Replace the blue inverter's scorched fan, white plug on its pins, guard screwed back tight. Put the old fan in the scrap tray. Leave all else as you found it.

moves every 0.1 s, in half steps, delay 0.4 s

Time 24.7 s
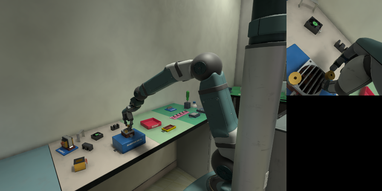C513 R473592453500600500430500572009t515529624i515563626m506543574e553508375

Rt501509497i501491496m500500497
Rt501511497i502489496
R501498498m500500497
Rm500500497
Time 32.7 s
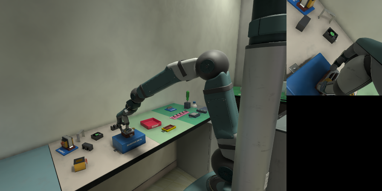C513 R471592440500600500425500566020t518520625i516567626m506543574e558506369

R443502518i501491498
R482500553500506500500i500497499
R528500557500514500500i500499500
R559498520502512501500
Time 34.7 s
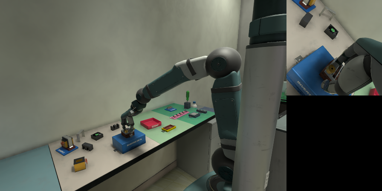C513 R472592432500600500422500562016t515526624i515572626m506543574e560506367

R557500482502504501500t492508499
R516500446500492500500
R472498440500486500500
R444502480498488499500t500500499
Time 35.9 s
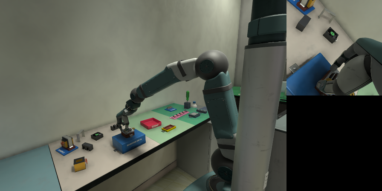C513 R471592440500600500425500566020t520520625i515567625m506543574e558506369

R442502520498496499500i501490499
R482500553500506500500i500496500
R528500557500514500500i500499500
R557498519502512501500
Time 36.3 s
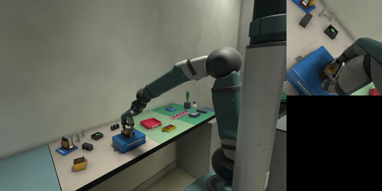C513 R472592432500600500422500562016t515526624i514573626m506543574e560506367

R557500482502504501500t491508499
R518500447500492500500t497504499
R472500443500486500500
R443502478498488499500i501496499
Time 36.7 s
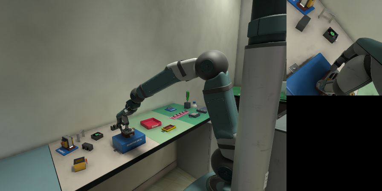C513 R471592440500600500425500566020t520520625i515567626m506543574e558506369

R443502518t501499500i502491498
R482500553500506500500i500497499
R528502557500514500500
R556498520502512501500t496503500
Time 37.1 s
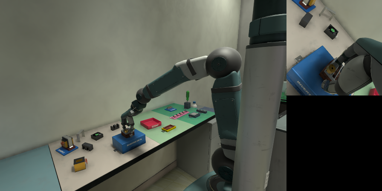C513 R472592432500600500422500562016t515527624i514572626m506543574e560506367

R557500482502504501500
R518500447500494500500t496505499
R476498441500486500500t499501500
R465502479i501496500
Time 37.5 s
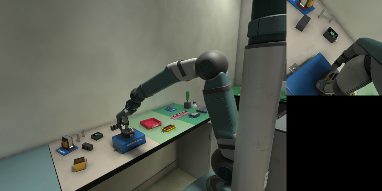C513 R471592440500600500425501566020t521520625i515567625m506543574e558506369

R480502515498500499500i502490499
R494500529
R499500517500504500500i500499500
hold
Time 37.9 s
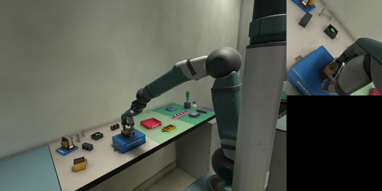C513 R472592432500600500422500562016t515527624i514573626m506543574e561506366

hold
R502500501500500500500
hold
R497500500
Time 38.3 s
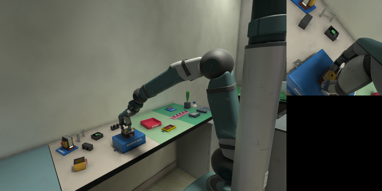C513 R471592436500600500423500564014t515526625i515567625m506543574e559506368

R476500498500496500500
R462500499500494500500
R486502523500502500500
R528500541500512500500
R556500520t497505499
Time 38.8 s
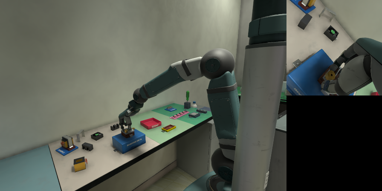C513 R471592436500600500423500564014t515526625i515567626m506543574e558506369

R555500481t494509498
R516500446502492501500
R473500441500486500500t500501500
R444502480498488499500t500499500
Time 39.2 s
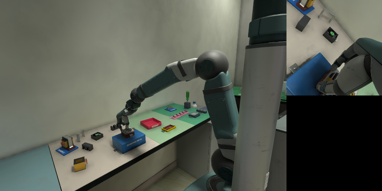C513 R471592440500600499425501566019t517521625i515567626m506543574e558506369

R445502519498496499500i501491499
R484500554500508500500i500498499
R528500557500514500500
R556498520502512501500i500501500
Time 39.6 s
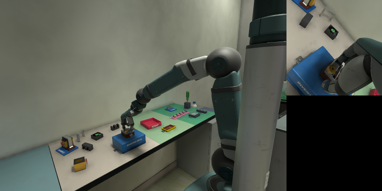C513 R472592432500600500422500562015t515527624i515571626m506543574e559506367

R555500481502504501500t494508499
R516500446500492500500
R473498441500486500500t500501500
R444502480498488499500i501495499
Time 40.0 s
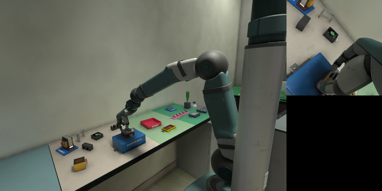C513 R471592440500600500425501566019t517521625i515567625m506543574e558506369

R445502522500496500500i501491499
R484500554500506500500i500497499
R524502556500514500500i500499500
R534498518500508500500
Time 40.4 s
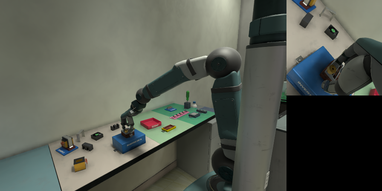C513 R472592432500600500422500562016t515527624i515571626m506543574e560506367

R518500484502498501500t492508499
R504502470t498505499
R500498482t500501500
hold
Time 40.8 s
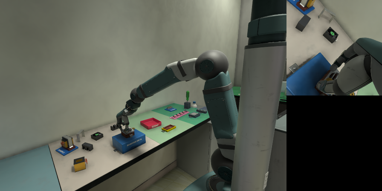C513 R470592440500600500425500566020t518520625i515567625m506543574e557507370

R498500499
hold
hold
Rt500505500i500495500
